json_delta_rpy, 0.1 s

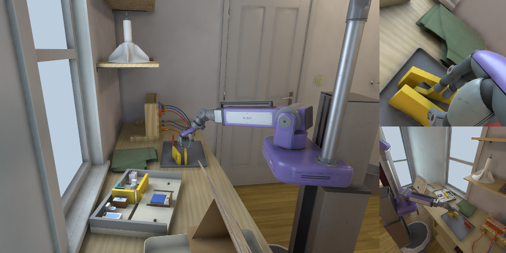R 565 -283 906, 0 0 -100, 99 14 0, 22, tips 15 29 122, 24 66 122, 6 66 123, -9 31 78, -19 32 70. Base. Camera 424 1068 1471, 8 -95 -30, -100 -9 1

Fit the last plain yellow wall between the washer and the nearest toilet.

{"arm": {"position": {"x": -0.3, "y": 0.2, "z": -5.3}, "rotation": {"roll": 0.2, "pitch": 0.0, "yaw": 0.0}}}
